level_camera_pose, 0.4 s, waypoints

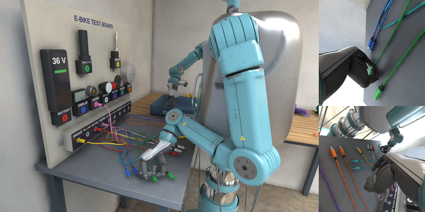R 60 313 956, -34 94 1, 9 4 -100, 12, tips 17 28 106, 18 66 108, 6 43 74. L -2 430 516, 14 91 -38, 94 0 34, 1, tips 18 -35 106, 18 -58 107, 6 -44 73. Base. Camera 429, 1 30 95, 100 -4 0
R515578489466594501509504400012t500500500i500500500m500500500 L500608379514591462594500534001t500500500i500500500m500500500 B500500500

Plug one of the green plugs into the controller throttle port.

R515578489466594501509504400013i499500500m500501501 L500606379514592462594500534000t503478486i505521486m500500496 B501500500
